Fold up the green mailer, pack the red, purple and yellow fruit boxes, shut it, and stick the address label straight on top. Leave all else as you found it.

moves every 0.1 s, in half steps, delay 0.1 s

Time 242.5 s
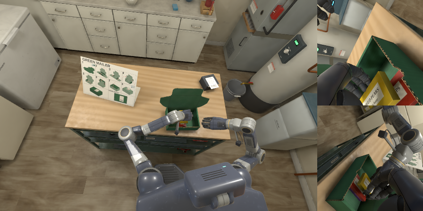C562 R605726334498591542400500495063t515508625i521585625m504586625r488586622l473585610e676734290 L569755358497589545400499495051t515487624i521420626m503420626r488427621l472426609e474729312

L498524499
L498508499500500500500
hold
hold
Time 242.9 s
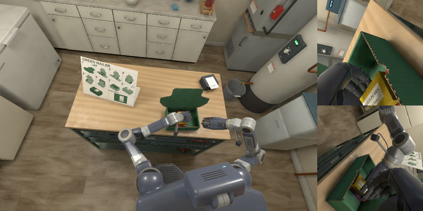C562 R605726334498591542400500495063t515508625i521585625m504586625r488586622l473585610e676734290 L570761359498589546400500495051t515487624i520420625m503420626r488427621l472426609e474732311

hold
hold
R497498498
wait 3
Lt500486498i500508499m501506499
Lt500501500i500501500m500501500
Lt500501500i500499500m500498500r500498500l500498500
Lt500502500i500497500m500497500r500497500l500497500
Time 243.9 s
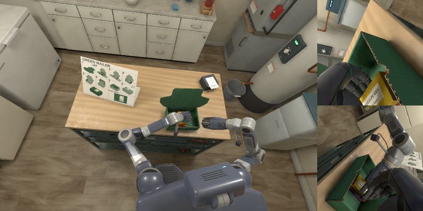C562 R605726334498591542400500495063t515508625i521585625m504586625r488586622l473585610e676734290 L570761359498589546400500495053t515488624i520420625m503420626r488427621l472426609e474732311

Lt500502500i500496500m500496500r500495500l500495500
Lt500503500i500496500m500496500r500496500l500496500
Lt500503500i500498500m500498500r500495500l500495500
Lt500501500i500501500r500493500l501495500
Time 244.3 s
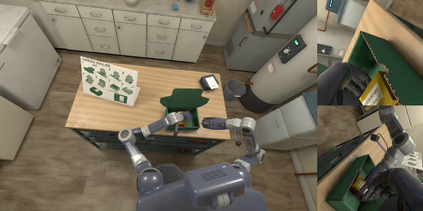C562 R605726334498591542400500495063t515508625i521585625m504586625r488586622l473585610e676734290 L569761359498589545400500495060t515491624i520415625m503415626r488423621l472421609e474732311

Li500501500m501501500r500494500
Lt500499500l500497500
Ll499497500
hold
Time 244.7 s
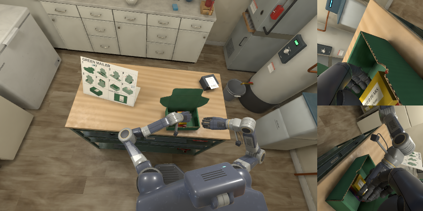C562 R605726334498591542400500495063t515508625i521585625m504586625r488586622l473585610e676734290 L570761359498589545400500496061t515492624i520416625m504415626r487416621l472414609e474732311

Lt500499500l500499500
hold
L498500496
L497502498
L496500499
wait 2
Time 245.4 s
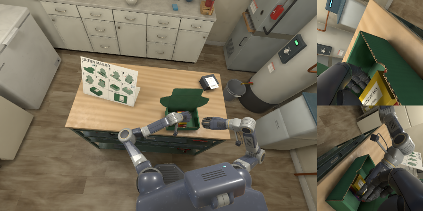C562 R605726334498591542400500495063t515508625i521585625m504586625r488586622l473585610e676734290 L569761359498589545400500496060t515491624i520416625m504415626r487416621l472413609e474733311

hold
L499482497
L499462497
L499444494
L498434492
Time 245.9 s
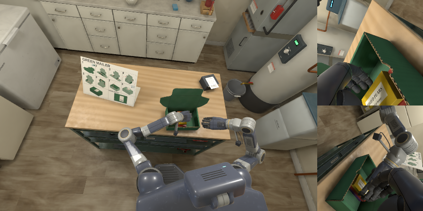C562 R605726334498591542400500495063t515508625i521585625m504586625r488586622l473585610e676734290 L569757359498589546400500495060t515491624i520416625m504415626r487416621l473413609e474731312

L498426492e504456515
L500430493e507456514
L501456496e506472509
hold
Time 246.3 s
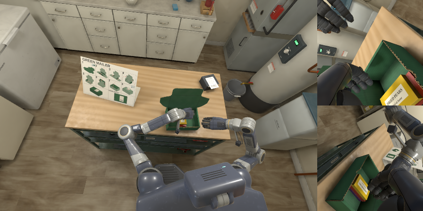C562 R605726334498591542400500495063t515508625i521585625m504586625r488586622l473585610e676734290 L569742357498589546400500496060t515491624i520416625m504415626r487416621l473413609e475722315

hold
L497500498
B500499500
B496491499
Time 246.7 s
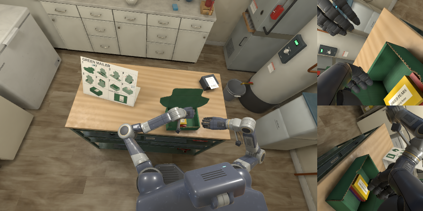C562 R605726335498591542400500495063t515508625i521585625m504586625r488586622l473585610e676734290 L569741357498589545400500495060t515491624i520416625m504415626r487416621l473413609e475721315

B490479497
B485471496
B486473496
B492484497
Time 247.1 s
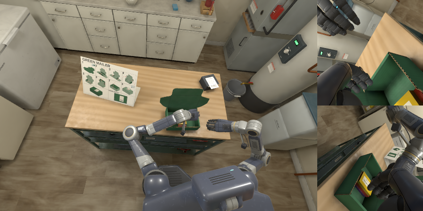C562 R615726330498591542400500496063t515508625i521585625m504586625r488586622l473585610e684734286 L580741353498589545400500496060t515491624i520416625m504415626r487416621l473413609e483721312

hold
hold
hold
hold
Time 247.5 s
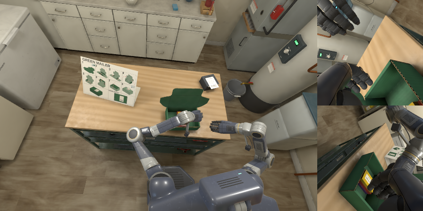C562 R617726330499591542400500496063t515508625i521585625m504586625r488586622l473585610e689733284 L581741353498589545400500496060t515491624i520416625m504415626r487416621l473413609e488721310

hold
hold
hold
hold
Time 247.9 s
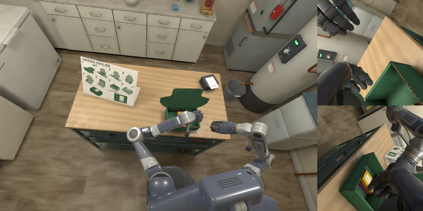C562 R619726329498591542400500496063t515508625i521585625m504586625r488586622l473585610e689734283 L583741352498589546400499497060t515491624i520416625m504415626r487416621l473413609e488721311

hold
R484530516512490501500t500501500i500498500m500498500r500499500l499504499 L474510492514506500500t500499500i501501500m500501500l500501500
R473562533523482501500t500503500m500499500r500498500l499501499 L450520485529512500500
R470566538527478503500t500509500i500495500m500498500l499500499 L433522484533516501500i500501500
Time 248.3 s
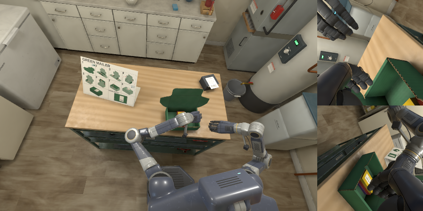C562 R616731332496588547400500491061t515508625i521584625m504585625r488585622l473587610e687737283 L579742352499585552400499500059t515491624i521416625m504416626r487416621l473414609e485722309

R477554538526476505500t500503500i500498500l500499499 L425520486532518500500e426546427
R489544538523474506500t499499500i500501500l499502499 L420514487528520497500e422542412
R498532539520472506500l499503498 L413508490526524498500e431544401
R505518539519472508500t500498500l499504498 L403498498520528499500
